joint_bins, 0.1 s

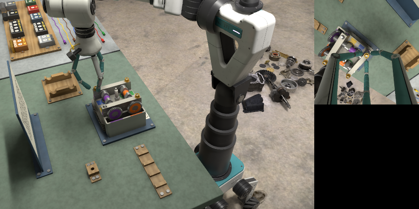R joints 99 55 -83 105 -84 100 -39, 482 -207 136, 0 1 -100, 1 -100 -1, 30, tips 0 -21 199, 19 11 200, -19 11 200. Torso joints 324. Camera 760 571 777, -42 -60 -68, -82 57 0

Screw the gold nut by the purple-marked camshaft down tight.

129 127 128 127 129 130 128 45 128 128 128 128 128 128 128 128 128 128
